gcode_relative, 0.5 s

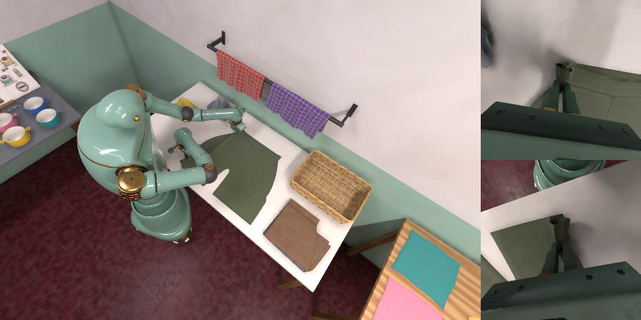R 275 64 75, -2 -2 -100, -56 83 0, 10. L 623 225 40, 16 11 -98, 56 -83 -1, 8. Base. Camera 346 -706 1288, 16 49 -86, 97 -23 6

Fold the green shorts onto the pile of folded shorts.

T1 G91 G1 X25.6 Y-29.1 Z46.3 A0.3 B-0.5 C0.5 S5.0
T2 G91 G1 X6.3 Y-5.9 Z21.7 A1.1 B-1.3 C0.6 S4.0
